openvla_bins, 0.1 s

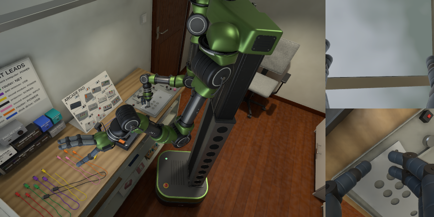R -145 -29 1550, -24 62 75, -46 -75 48, 23, tips 0 -20 146, 12 20 147, -12 19 146. L -320 163 676, -89 37 -27, 5 65 75, 126, tips 0 75 145, 12 -74 147, -12 -74 147. Base. Camera 1184, 7 -69 -72

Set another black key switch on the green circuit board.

140 118 140 127 124 129 45 128 128 128 128 128 128 128 128 128 128 128 128 128 128 128 255 128 128 128 128 128 128 128 128 128 128 128 128
